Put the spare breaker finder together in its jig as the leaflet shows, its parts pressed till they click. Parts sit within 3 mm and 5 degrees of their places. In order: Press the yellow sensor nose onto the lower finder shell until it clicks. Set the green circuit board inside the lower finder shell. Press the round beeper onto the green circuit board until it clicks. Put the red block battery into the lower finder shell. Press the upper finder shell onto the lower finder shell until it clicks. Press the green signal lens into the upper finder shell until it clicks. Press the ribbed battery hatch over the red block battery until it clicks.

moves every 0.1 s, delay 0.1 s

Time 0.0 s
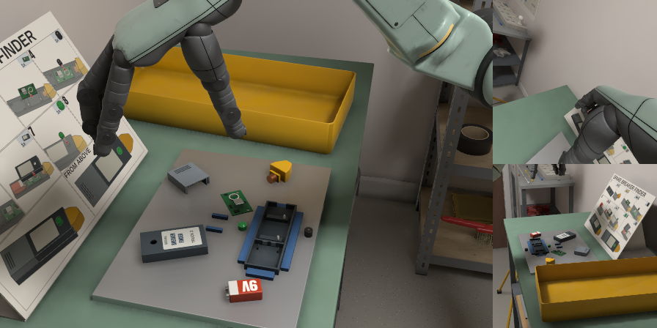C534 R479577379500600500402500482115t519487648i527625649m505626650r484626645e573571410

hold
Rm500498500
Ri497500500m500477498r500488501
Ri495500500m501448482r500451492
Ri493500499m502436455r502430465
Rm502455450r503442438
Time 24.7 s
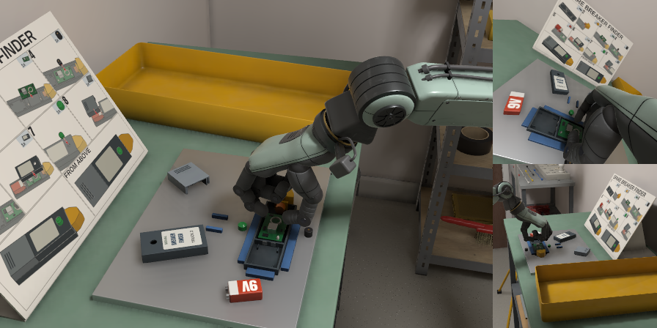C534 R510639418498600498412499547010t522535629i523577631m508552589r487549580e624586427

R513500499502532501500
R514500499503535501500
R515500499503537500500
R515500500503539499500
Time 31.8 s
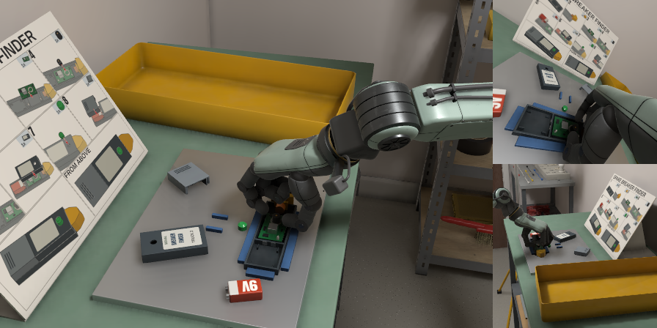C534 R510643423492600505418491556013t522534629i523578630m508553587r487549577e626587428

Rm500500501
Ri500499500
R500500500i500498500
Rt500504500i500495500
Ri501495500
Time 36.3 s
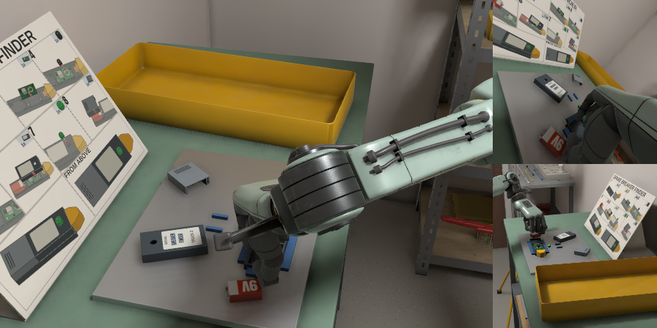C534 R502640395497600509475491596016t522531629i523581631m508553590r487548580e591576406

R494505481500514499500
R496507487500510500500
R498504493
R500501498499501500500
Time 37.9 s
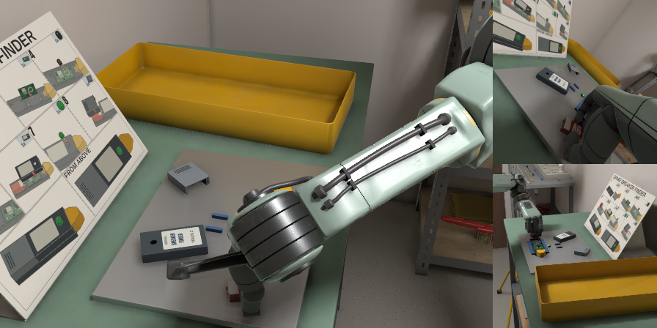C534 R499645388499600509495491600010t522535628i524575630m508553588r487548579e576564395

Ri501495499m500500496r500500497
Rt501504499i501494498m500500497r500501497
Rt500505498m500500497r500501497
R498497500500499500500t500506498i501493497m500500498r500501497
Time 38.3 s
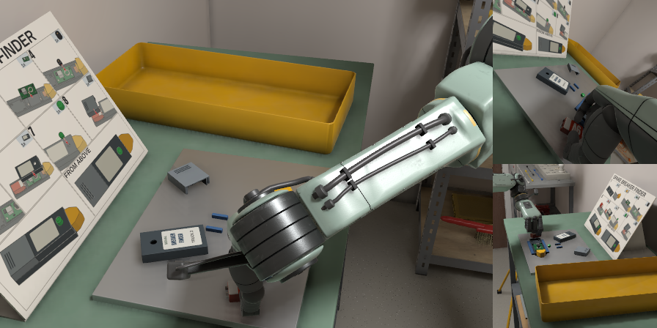C534 R499645388499600509495491600010t523535629i524575631m508553584r487549575e576564395

R494491498500497500500
R491492497500495500500t500508497i501492496m500500498r500501498
R490501497501495500500
R492508498501496500500t501509496i502491496m500500497r500501498
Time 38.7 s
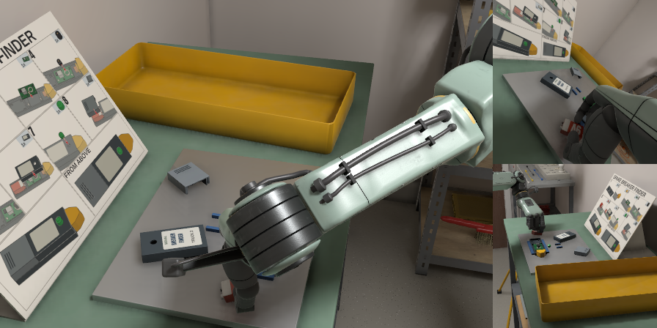C534 R497642387499600509490491599009t522535629i524575631m508553581r487550572e575564395

R496507499
Rt501511495i502490495m500501498r500500498
hold
Rt501511496i502488494m500501498r500501498
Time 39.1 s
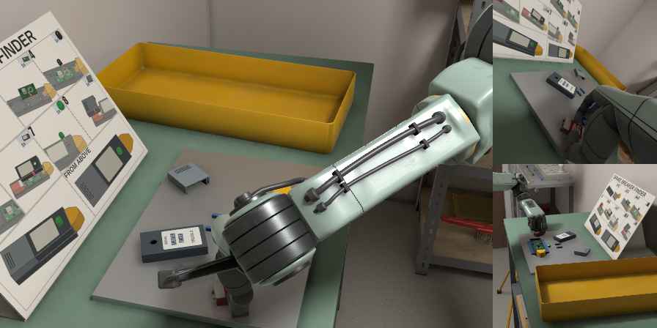C534 R495644387499600509487491599009t522536628i524575631m508553578r487551570e573562394

hold
hold
Rt500506498i500494497
Rt499500500i499500500m500500501r500499501
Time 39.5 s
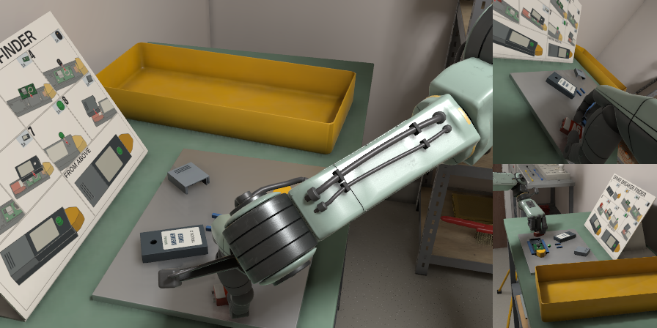C534 R495644387499600509487491599010t522536628i525575631m508554577r487552568e573562394

Rt500499500i500501500
hold
Rt500498500i500502500
R500501500t500498500
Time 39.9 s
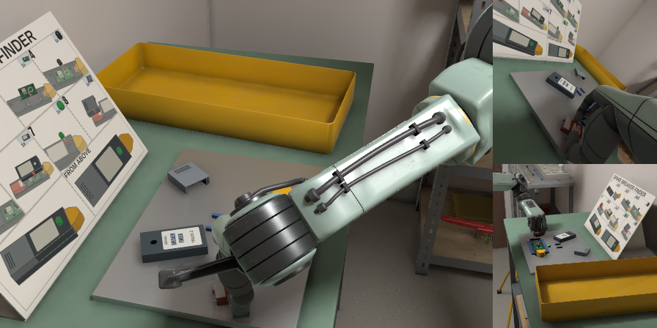C534 R495645387499600509487491599011t522535628i524576631m508554578r487551569e573562394

Rt500495500i499505500m500500501
Rt500495500i499506499m500499506r500499505
Rt500497500m500500507r500498507
Rm500500507r500498508
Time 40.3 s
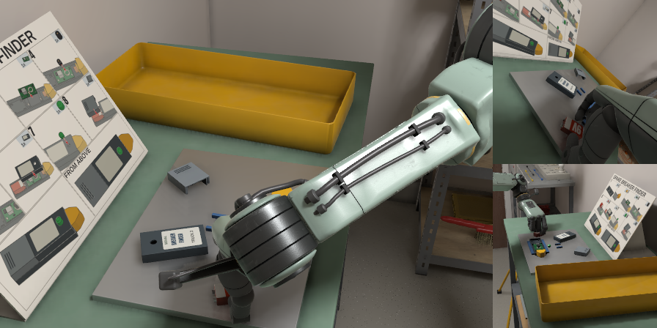C534 R495645387499600509487491599019t522530628i523582631m508553581r487550572e573562394

Rm500499506r500499505
Rr500500503
Rr500500502
Rm500500501
hold
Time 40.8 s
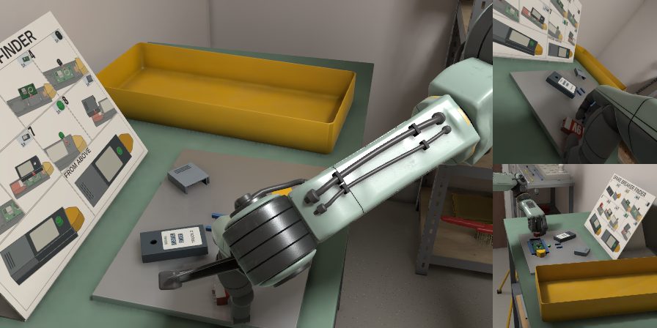C534 R495645387499600509487491599019t522529628i523583630m508552589r487548579e573562394

R500496500500499500500
R500488500500497500500
R500486500500492500500
R501491500500485500500
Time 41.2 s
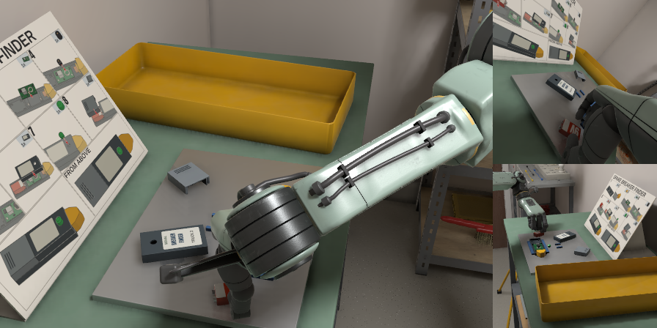C534 R495641387498600509484491598019t522529628i523583630m508552589r487548580e575564395

R501497500500477500500
R500500500500469500500
R500500500500464500500
R500500501500462501500
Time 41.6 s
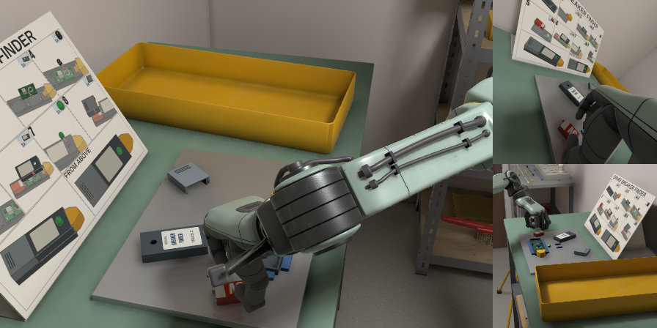C534 R495640386496600508448491585019t522529628i523583630m508552589r487548580e587573402

R500500501499462501500
R500500500499464501500
R500500500499466501500
R500501500500469501500
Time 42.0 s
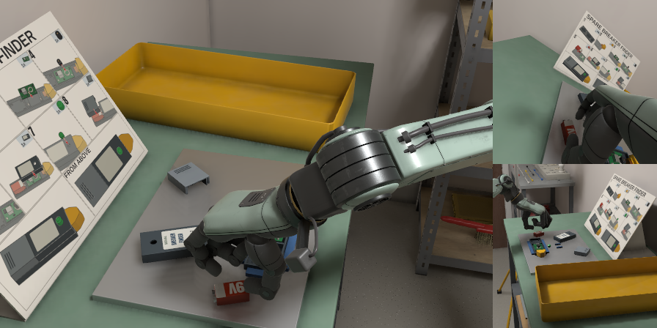C534 R495640386492600504411491544019t522529628i523583630m508552589r487548580e603582414

R500501500499472501500
R499501500499473500500
R499500501499475500500
R499500501499476500500
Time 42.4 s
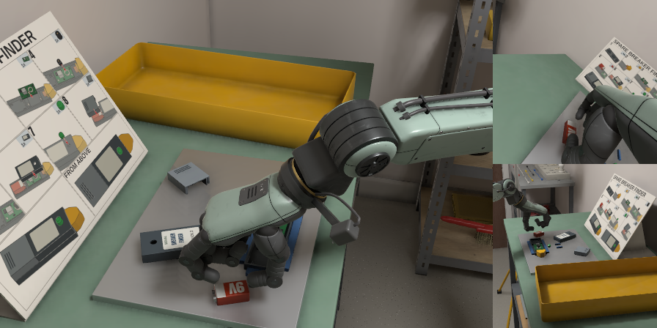C534 R494640386491600501400491503019t522529628i523583630m508552589r487548580e610584420

R500501500499476500500
R499500500499476500500
R499500500500477500500
R499500500500477500500
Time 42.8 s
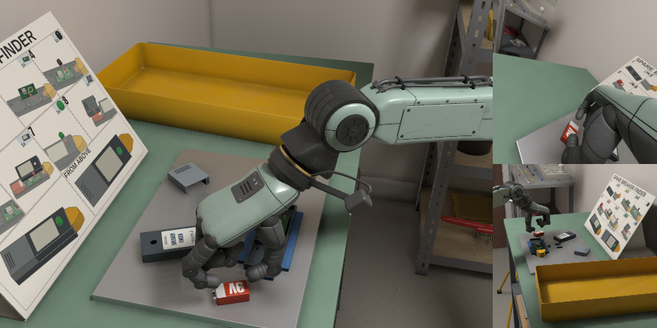C534 R494640386492600497406491467019t522529628i523583630m508552589r487548580e610584423

R499501500500475500500
R499500501500474500500
R499500501499473500500
R499500500499471499500
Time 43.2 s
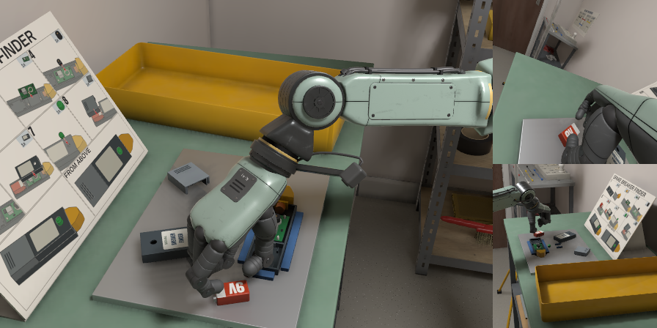C534 R494640386493600494425491435019t522529628i523583630m508552589r487548580e604583424

R499500500500469499500
R499500500500467500500
R499500500500465499500
R498500500501465499500
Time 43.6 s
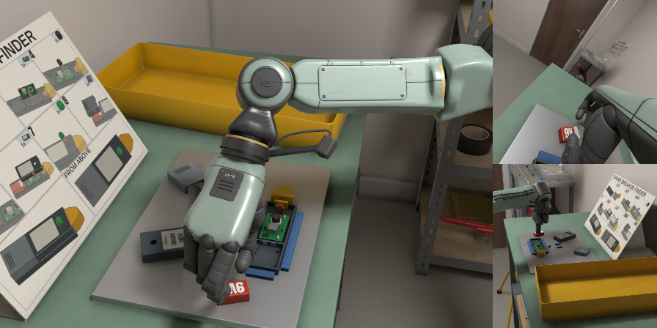C534 R494640386495600491458490410019t522529628i523583630m508552589r487548580e590578426

R498500500501469499500
R500502499500475499500
R500505499500482499500
R501506500500489499500
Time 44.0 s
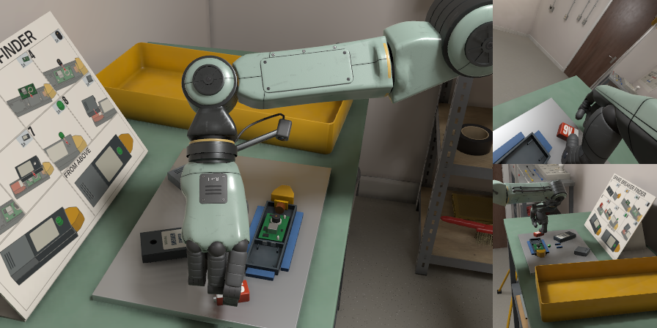C534 R493641385500600491506491401019t522529628i523583630m508552589r487548580e571568425

hold
R500501501501499500500
R500500500
hold
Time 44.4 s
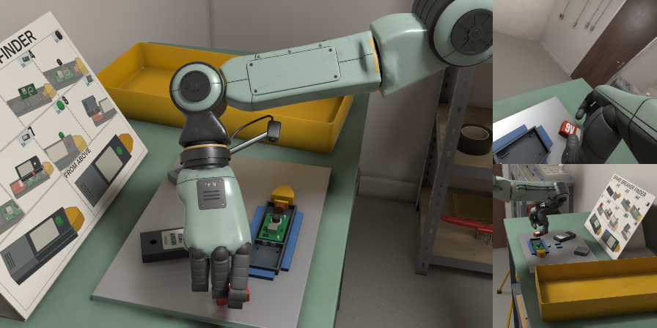C534 R493642386501600491512491401019t522529628i523583630m508552589r487548580e566564425

R500502500
R499507500500501500500
R499510500
R500506501500501500500
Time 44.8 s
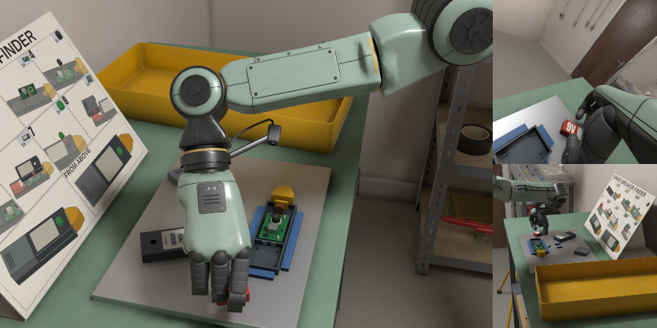C534 R493644385501600491512491401019t522529628i523583630m508552589r487548580e566564425

hold
R501500500
Rt500502500i500498500
Rt500505500i500495500
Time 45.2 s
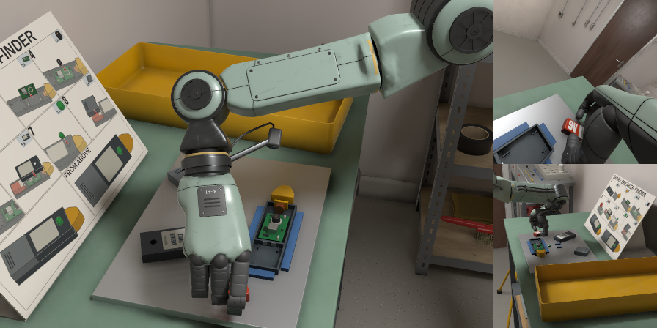C534 R493645385501600491511491401019t522529628i523583630m508552589r487548580e565564425

hold
Ri500495500
Ri501495500
R500500500t500501500i501495500
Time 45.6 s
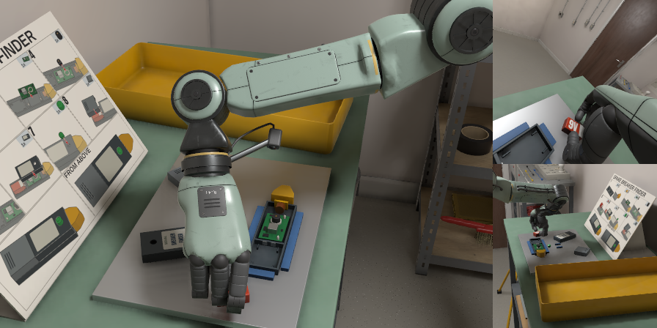C534 R493645385501600491511491401012t522534628i523577630m508552589r487548580e566564425

Rt500502500i500499500
Rt500501499i500498499
Rt501505498i501494497m500500497r500500497
Rt501509496i502490495m500500496r500500496
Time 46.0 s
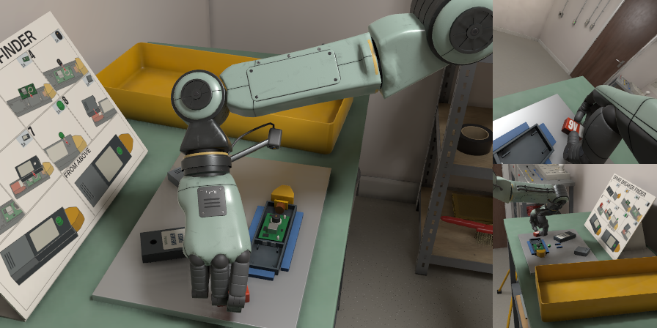C534 R493645385501600491511491401010t522535628i524575631m508552589r487548579e565564425

hold
Rt501511496i502488495m500500496r500500497
Rm500500496r500500497
Rm500500496r500500497
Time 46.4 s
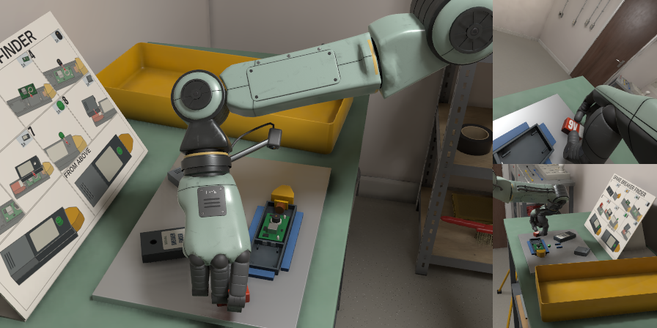C534 R493645385501600491511491401009t522535628i524575631m508553584r487548575e565564425

Rm500500496r500501497
R500498500500501500500m500500496r500501497
R501491501500503500500
R501486502500507501500m500501497r500501497
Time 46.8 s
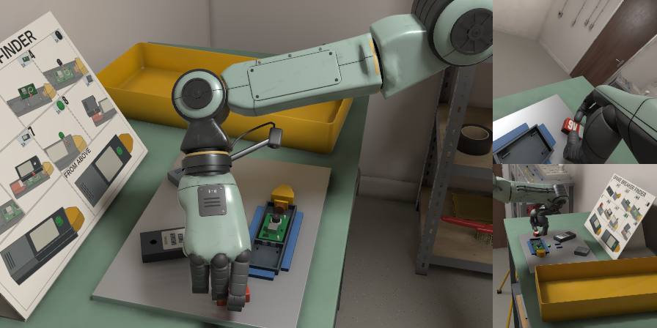C534 R493644386501600492510491401009t522535629i524575631m508553579r487549571e566564425

R503488505499515501500
R506492507499521501500
R507495509500525502500m500501499r500502499
R507497510500528502500
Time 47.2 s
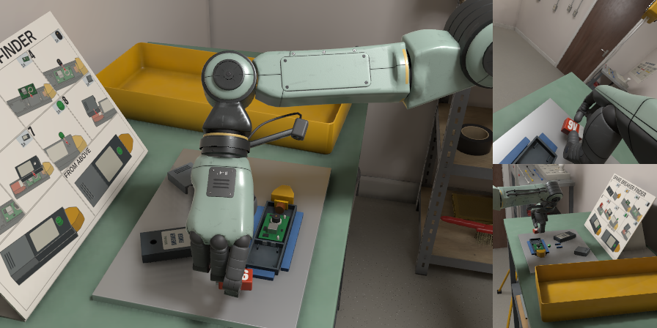C534 R495639388498600491485491401010t522535629i524575631m508554576r487550568e578572427

R507497510500531502500
R508497511500534502500
R508497511501534502500
R507497510501532502500
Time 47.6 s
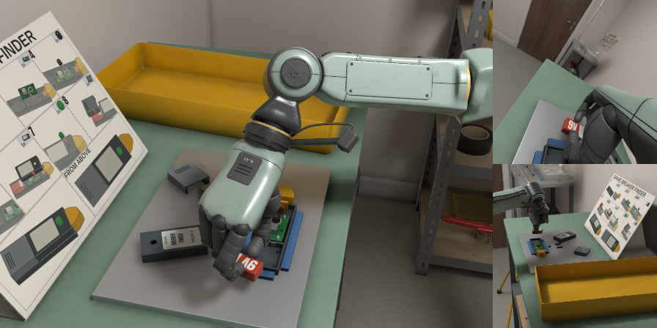C534 R498638393492599494441490420010t522535629i524575631m508554576r487552568e600582427

R506498509501530503500
R506500509502528502500
R506500507502526501500
R505500507502525501500
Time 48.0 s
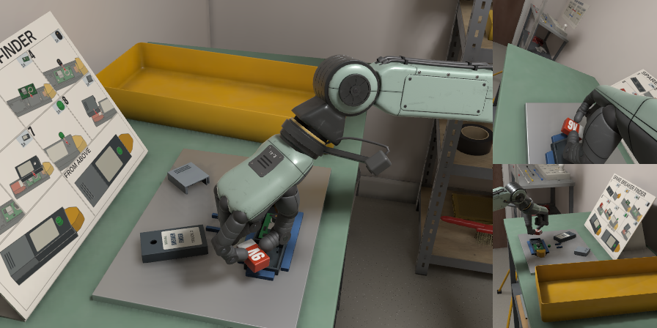C534 R501637397488599500412490453010t522535629i524575631m508554576r487552568e616586427

R505500507502525501500
R505499507502525501500
R505500508502525501500
R504500508502524501500
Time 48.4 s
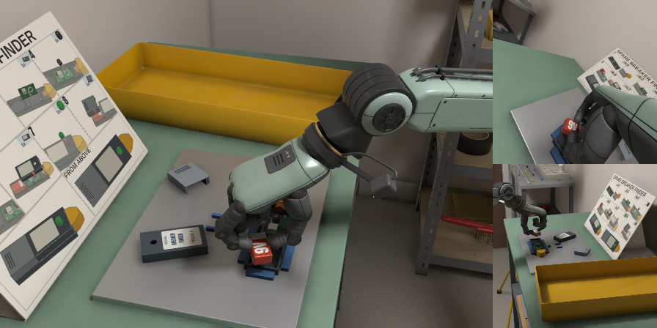C534 R503637401488599507401489489010t522535629i524575631m508554576r487552568e622586427

R504501507502525500500
R504503507502525500500
R503507505502518500500
R502510503502510500500
